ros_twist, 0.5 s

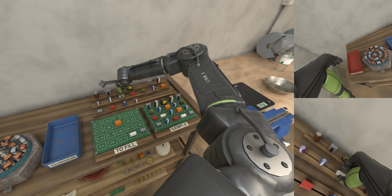R 617 -322 26, 0 0 -100, 95 -31 0, 2, tips 15 34 124, 16 58 126, 6 43 74, -10 40 66, -22 40 59. L 462 371 329, 0 0 -100, -100 0 0, 96, tips 15 12 123, 21 -106 124, 4 -106 125, -13 -107 122, -28 -104 102. Base. Head -42 43. Camera 85 -54 545, 54 -48 -69, -66 -75 0

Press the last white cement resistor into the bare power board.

right_twist: {linear: {x: -0.090, y: 0.089, z: 0.079}, angular: {x: 0.00, y: 0.00, z: 0.00}}
right_gripper: {position: 0.000}
right_thumb: {thumb_x: 0.001, thumb_y: 0.017, thumb_z: -0.006}
right_index: {index_x: 0.003, index_y: -0.016, index_z: -0.006}
right_middle: {middle_x: 0.000, middle_y: 0.000, middle_z: -0.008}
right_ring: {ring_x: 0.000, ring_y: 0.000, ring_z: -0.009}
right_little: {little_x: 0.001, little_y: 0.000, little_z: -0.008}
left_twist: {linear: {x: -0.001, y: 0.000, z: 0.000}, angular: {x: 0.00, y: 0.00, z: 0.00}}
left_gripper: {position: 0.096}
left_thumb: {thumb_x: 0.000, thumb_y: 0.000, thumb_z: 0.000}
left_index: {index_x: 0.000, index_y: 0.000, index_z: 0.000}
left_middle: {middle_x: 0.000, middle_y: 0.000, middle_z: 0.000}
left_ring: {ring_x: 0.000, ring_y: 0.000, ring_z: 0.000}
left_little: {little_x: 0.000, little_y: 0.000, little_z: 0.000}
cmd_vel: {linear: {x: 0.000, y: 0.000}, angular: {z: 0.000}}
head: {pan: 0.00, tilt: 0.00}
